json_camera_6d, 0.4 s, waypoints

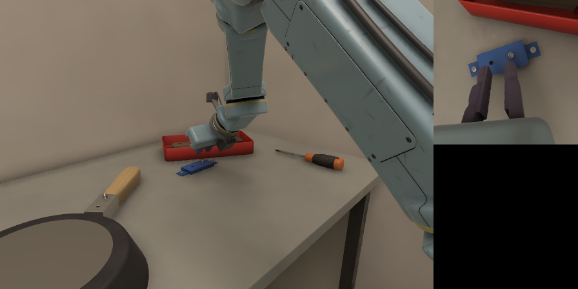R -25 7 728, -42 49 76, 80 -19 57, 18. Camera 293, -1 -95 -31
{"arm": {"position": [-0.025, 0.007, 0.728], "rotation": [-0.427, -0.848, 0.314, 0.798, -0.191, 0.571], "gripper": 0.018}}

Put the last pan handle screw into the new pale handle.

{"arm": {"position": [-0.022, 0.021, 0.747], "rotation": [-0.425, -0.849, 0.313, 0.800, -0.191, 0.569], "gripper": 0.018}}
